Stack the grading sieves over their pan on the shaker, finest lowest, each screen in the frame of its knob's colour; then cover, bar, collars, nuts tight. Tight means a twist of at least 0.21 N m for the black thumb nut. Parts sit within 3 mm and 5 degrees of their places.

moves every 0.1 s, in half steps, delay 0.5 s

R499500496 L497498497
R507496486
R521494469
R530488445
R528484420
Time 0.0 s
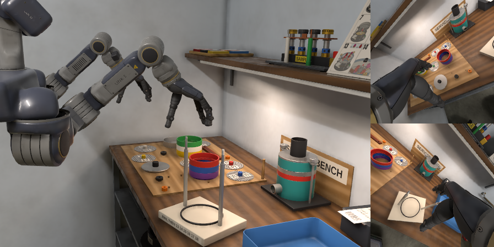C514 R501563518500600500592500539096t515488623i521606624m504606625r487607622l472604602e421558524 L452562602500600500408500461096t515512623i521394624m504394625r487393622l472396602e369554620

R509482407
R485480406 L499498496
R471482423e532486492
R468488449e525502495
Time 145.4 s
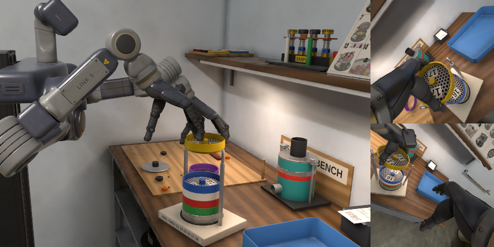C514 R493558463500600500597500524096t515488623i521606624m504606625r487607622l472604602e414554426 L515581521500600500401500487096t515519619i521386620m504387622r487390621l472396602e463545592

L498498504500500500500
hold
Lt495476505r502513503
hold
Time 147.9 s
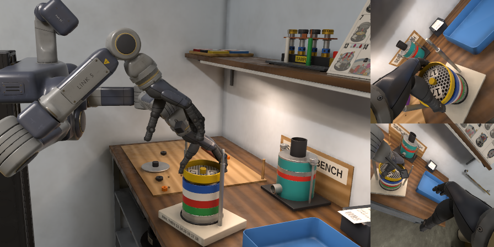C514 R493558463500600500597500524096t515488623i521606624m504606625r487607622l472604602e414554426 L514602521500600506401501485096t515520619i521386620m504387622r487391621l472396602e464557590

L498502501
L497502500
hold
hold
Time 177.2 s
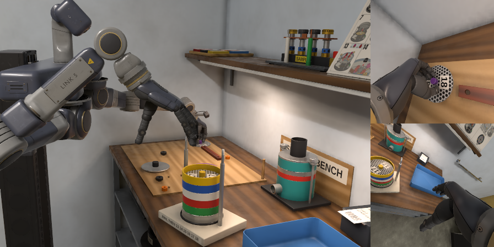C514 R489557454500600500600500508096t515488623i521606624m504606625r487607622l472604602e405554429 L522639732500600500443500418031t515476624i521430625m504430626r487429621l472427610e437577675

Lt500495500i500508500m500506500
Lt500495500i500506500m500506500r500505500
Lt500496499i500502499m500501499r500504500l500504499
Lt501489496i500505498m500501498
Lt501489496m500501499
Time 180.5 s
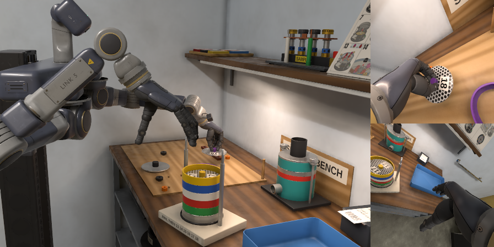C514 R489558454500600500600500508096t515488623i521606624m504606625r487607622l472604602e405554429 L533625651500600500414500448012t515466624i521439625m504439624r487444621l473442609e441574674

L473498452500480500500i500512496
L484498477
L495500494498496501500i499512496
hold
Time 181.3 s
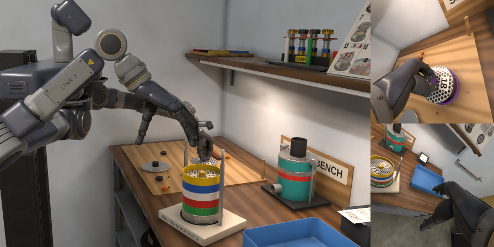C514 R489558453500600500600500508096t515488623i521606624m504606625r487607622l472604602e405554429 L521625619501600501435501424011t515466624i522439625m503440624r487444621l473442609e458577663

hold
hold
L497498503
hold
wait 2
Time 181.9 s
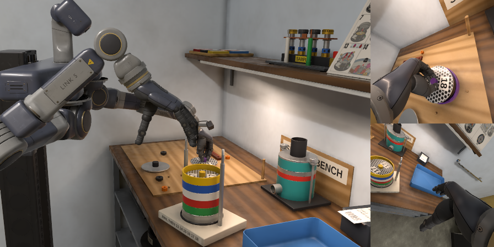C514 R489558454500600500600500508096t515488623i521606624m504606625r487607622l472604602e405554429 L521625619500600500436500423012t515466624i521439625m503440624r487444621l473442609e458577662

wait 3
L500506503503500503500
L500514503505500506500
L500520500506500508500
L498520501508500506500
L497518500
L498516501
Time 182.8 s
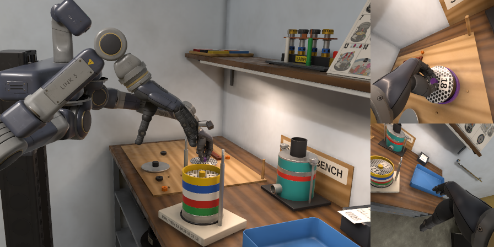C514 R489558454500600500600500508096t515488623i521606624m504606625r487607622l472604602e405554429 L521625619499600501436500423012t515466624i521439625m503440624r487444621l473442609e458577662

L500514500e503500497
L502510499
L502512499496500495500
L498516501492500491500
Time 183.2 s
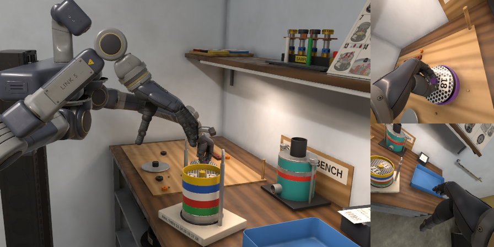C514 R489558453500600500600500508096t515488623i521606624m504606625r487607622l472604602e405554429 L521629619495600505436501423012t515466624i521439625m503440624r487444621l473442609e460578660

L495518504491500492500
L496516501495500494500
L497510503497500497500
hold
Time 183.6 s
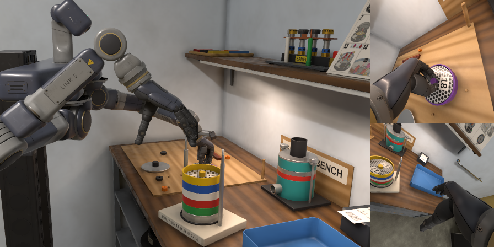C514 R489558454500600500600500508096t515488623i521606624m504606625r487607622l472604602e405554429 L522632619495600505436501423012t515466624i521439625m503440624r487444621l473442609e461579659

hold
hold
Lt500492498i500506498m501502499
Lt499500500i500501500m500501500
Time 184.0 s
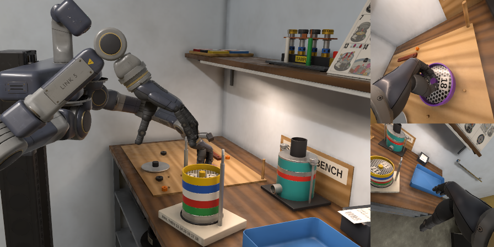C514 R489558454500600500600500508096t515488623i521606624m504606625r487607622l472604602e405554429 L521637619501600500436500423012t515466624i521439625m503440624r487444621l473442609e457583661

Lt500502500i500499500m500499500r500498500l500498500
L498496501t501502500i500497500m500497500r500497500l500497500
L498484501t501503500i500496500m500496500r500495500l500495500
L497472500t500508500i500492500m500492500r500488500l499488500
L497466500t500516500i500485500m500485501r500483500l500485501
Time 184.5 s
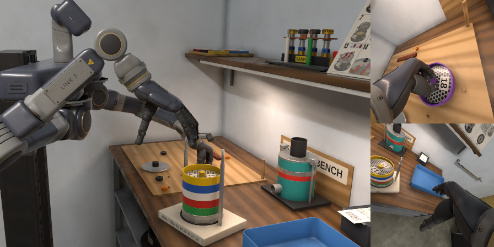C514 R489558454500600500600500508096t515488623i521606624m504606625r487607622l472604602e405554429 L521637619500600500436500423012t515466624i521439625m504440624r487444621l473442609e457583662

L498468501501500502500m500487501l501487500e508478501
L498480501r500489500l501490500
Lm500497500l500493500
L498498501
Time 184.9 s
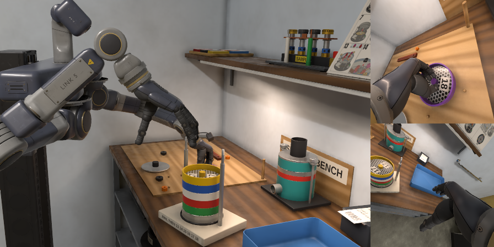C514 R489558454500600500600500508096t515488623i521606624m504606625r487607622l472604602e405554429 L522635619500600500436500423018t515469624i521436625m504437625r487441621l473439609e457582662

hold
hold
hold
Lt500508500i500492500m500492500r500493500l500493500
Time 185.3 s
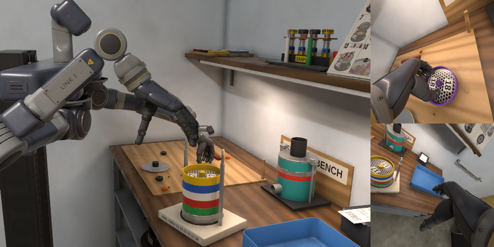C514 R489558453500600500600500508096t515488623i521606624m504606625r487607622l472604602e405554429 L521629619500600500436500423048t515485624i521421625m504422625r487422622l473421609e458579662

Lt500516500i500484500m500484500r500484500l500486497
Lt500521500i500481500m501478500r500479500l500482494
Lt500524496i500476495m501476497r500475497l500483491
Lt500521493i499479492m500479493r500477492l500481488
Lt500522489i500482490m500482490r500480489l499481486
Lt498515491i500486491
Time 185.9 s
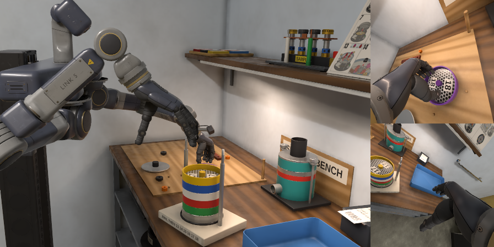C514 R489558454500600500600500508096t515488623i521606624m504606625r487607622l472604602e405554429 L521629619500600500436500423058t515490624i521416626m503416626r487416622l472412610e458578662

L498502501t497508495m500491495r500493495
L500520500t500502498l499497497
L501536502
L501542502
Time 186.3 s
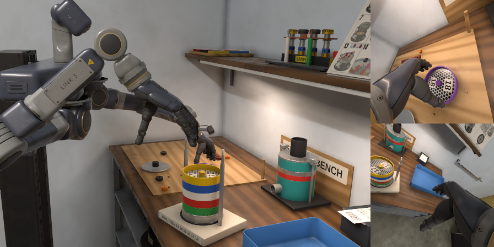C514 R489558454500600500600500508096t515488623i521606624m504606625r487607622l472604602e405554429 L521629619500600500436500423096t515515621i521390621m504390623r487388619l473394601e458578662

L498538501
L497524500
hold
L498500501
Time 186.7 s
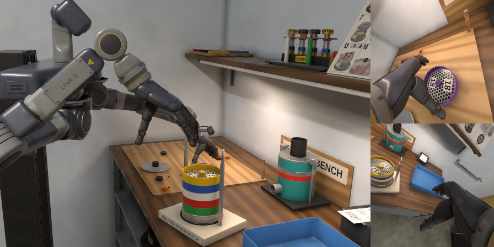C514 R489558453500600500600500508096t515488623i521606624m504606625r487607622l472604602e405554429 L522631619500600501436500423096t513530613i521377613m504377614r487376610l471381590e458579662

hold
hold
Lt500494504i500509506m500509506r500508506l501508507
Lt500488508i500513509m500513509r500512508l501511510
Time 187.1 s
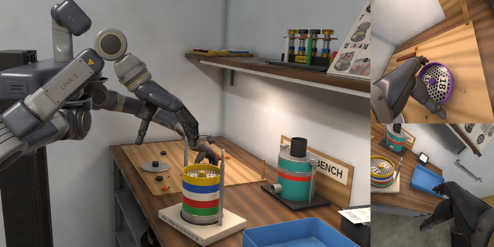C514 R489558454500600500600500508096t515488623i521606624m504606625r487607622l472604602e405554429 L522639619500600500436500423096t515530613i521376613m504376614r487375610l471380589e457584661

Li500512508m500513508r500512508l501511509
Lt500496503i500504503m500500499r500505504l500503503
Lt500498499i499502499m500498497
Lt500496500i499504500m500501499r500501500l500500499
Lt500486505i500514507m500512506r500509503l500507505
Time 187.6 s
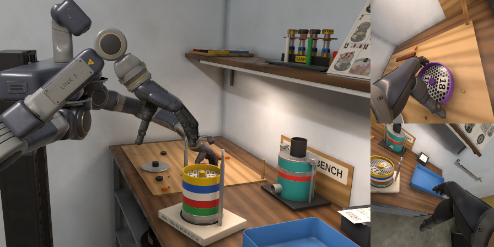C514 R489558454500600500600500508096t515488623i521606624m504606625r487607622l472604602e405554429 L522639619500600500436500423096t515525616i521384618m504383620r487382615l472387596e457584661

Lt500484506i500514507r500511503l500508505
Lt500483506r501500500l500505503
Lt499480506i500515506m500506502r501502501
Lt498479506r501503501
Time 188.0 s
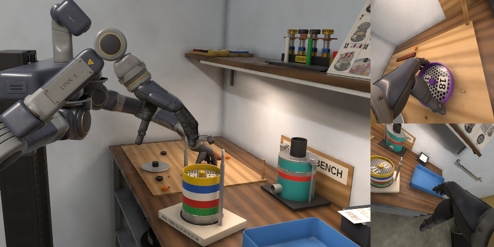C514 R489558453500600500600500508096t515488623i521606624m504606625r487607622l472604602e405554429 L522639619500600501436500423096t515523617i521385619m504384619r487387619l472391599e457584661

L496502501i499516506r500499500
L497498503t498480505i499518506m501508501r500501500
L500494503t498480505m501510502
L498478501i499520507m501511502r500504501e504482505
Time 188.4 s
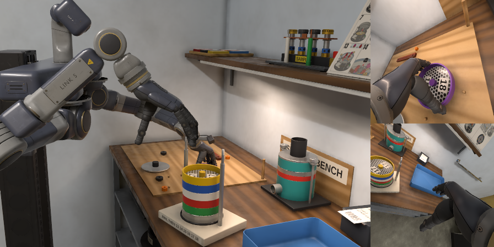C514 R489558453500600500600500508096t515488623i521606624m504606625r487607622l472604602e405554429 L522638619501600501436501423096t516523618i521386620m504389624r487392620l472399604e457583661

L496464498t497479505i499521507m500512502
L496464485500504500500t497478505
L495472465500510500500t497477505i499522507
L493484438500518500500t497476505m501512502r501504501
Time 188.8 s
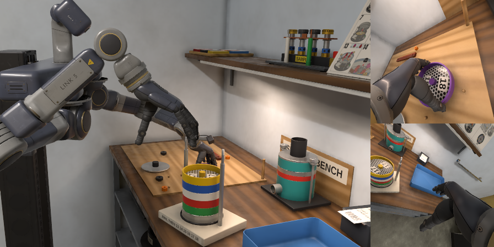C514 R489558454500600500600500508096t515488623i521606624m504606625r487607622l472604602e405554429 L522638619500600501436500423096t516519620i522384620m504386623r487389619l472399604e457583661

L492494421500522500500t497474505i499523507m501513502r501505502e533498468
L493496428500520500500e530496470
L494496448499516498500t497472505i499523507r500506502e519498479
L495498475
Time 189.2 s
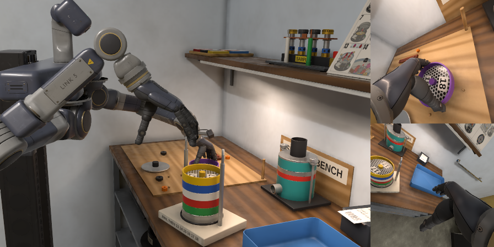C514 R489558454500600500600500508096t515488623i521606624m504606625r487607622l472604602e405554429 L522632617500600501434500425096t516519620i522385620m504387623r487389619l472399604e458580661

hold
L498498501t497472505i498524507r500507502
L498498501i498523507
hold
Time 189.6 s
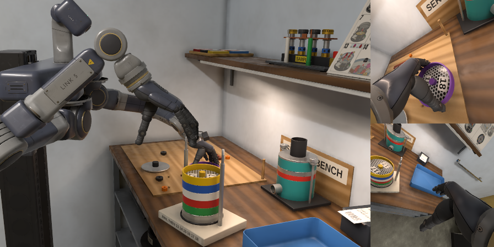C514 R489558453500600500600500508096t515488623i521606624m504606625r487607622l472604602e405554429 L521630600500600501423500436096t515519620i522385620m504387623r488390620l472399604e465579654

hold
R496494501 L498496501t497474505i499522507r501508502
R497484503e502486499 L498484501e500486500
R497470503e502470499 L498470501e500470500
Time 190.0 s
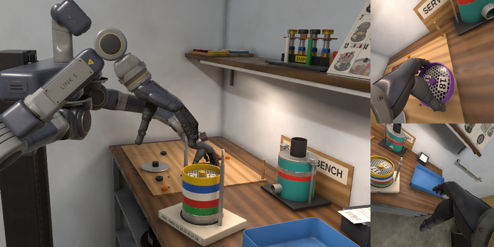C514 R489558454500600500600500508096t515488623i521606624m504606625r487607622l472604602e405554429 L520630599500600500422500437096t515519620i521385620m504386623r487390620l472399604e466580653

R497460503e502458499 L497458503t496475505m501512502e500458500
R496450501e503452500 L497450503e500454500
R498444501e506448501 L498444501t496476505e503452500
R498454501e506456501 L498454501i499523508e502460499
R497462503e503462500 L498460501e502462499
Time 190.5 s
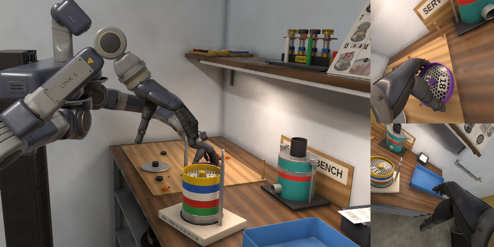C514 R489556453500600500600500508096t515488623i521606624m504606625r487607622l472604602e405553429 L521629599500600500422500437096t515519620i521385620m504387623r487390620l472399604e466578653

R497462503e503464500 L497462503e500462500
R497460503e503462500 L496462501i498521507m501510501e500464500
R498462501e502464499 L496464501e500464500
R497464500e502464499 L498464501t498476506r500506502e502464499
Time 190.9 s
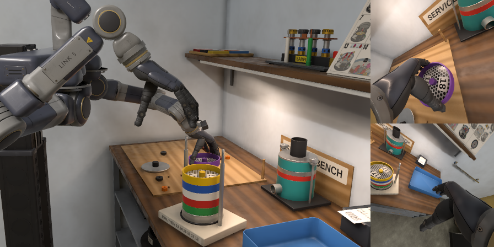C514 R489544453500600500600500508096t515488623i521606624m504606625r487607622l472604602e406540429 L521617599500600500422500437096t515520620i522385620m504387623r488390620l472399604e466566654

R496464501e502464499 L498464501e502464499
R497466503e502464499 L498464501t499476506i498519507m501508502e500464500
R497472503e499468498 L498472501t499476506m501507501e499466498
R497486503e497482500 L497486503
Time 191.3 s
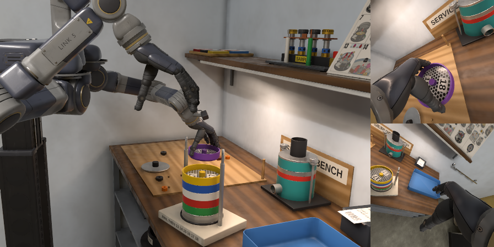C514 R489537454500600500600500508096t515488623i521606624m504606625r487607622l472604602e406534429 L520610599500600500422500437096t514521619i522385620m504388624r488391620l472399604e466560654

Lt500477506r501506502
hold
R498496501
hold
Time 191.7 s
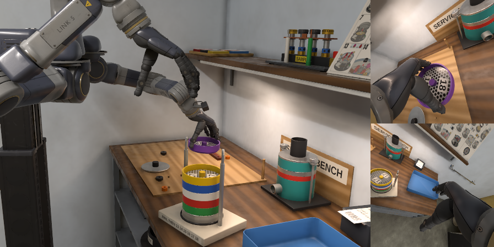C514 R489529453500600500600500508096t515488623i521606624m504606625r487607622l472604602e406526429 L520602599500600500422500437096t514522619i522386621m504388624r487391620l472399604e466552654

L499496498
L507488486500508500500
L516480469500516500500
L525470448500526500500
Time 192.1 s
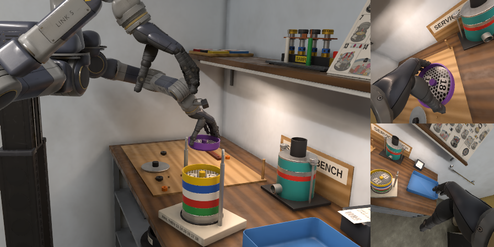C514 R489528453500600500600500508096t515488623i521606624m504606625r487607622l472604602e405524429 L520601599500600500422500437096t515522619i522386621m504388623r488391621l472399604e466550654

L531460431500534500500e533472465
L532452419500536500500e537466457
L527448413500536500500i497518506r500507502e536468450
L520448411500534500500e534470446
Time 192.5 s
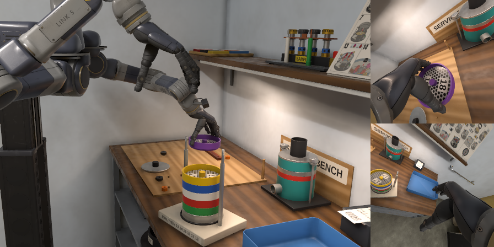C514 R489528453500600500600500508096t515488623i521606624m504606625r487607622l472604602e405524429 L521600598500600500421500439096t515522619i522386621m504388623r488391621l472399604e466549653

L512446410499532498500e529470447
L503446409499530498500e527468444
L496446410500526500500
L488446409499522498500
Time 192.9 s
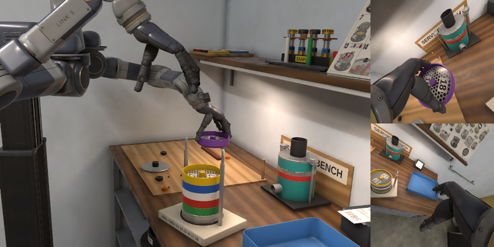C514 R489528453500600500600500508096t515488623i521606624m504606625r487607622l472604602e405524429 L528592583500600501409500459096t515522619i522386621m504388623r488392621l472399604e473544645

L478450410499520498500
L468460410500516500500e514474432
L458470411498512501500e511474429
L449480413499508498500
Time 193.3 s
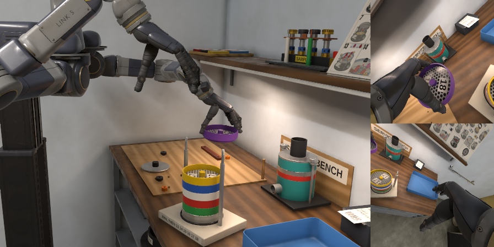C514 R489528453500600500600500508096t515488623i521606624m504606625r487607622l472604602e405524429 L532581563500600501402500483096t515522619i521386620m504388623r487392621l472399604e480537633

L443488415499506498500t497476505r501506502
L448492434
L460494455
L477496478t497476505r501508502
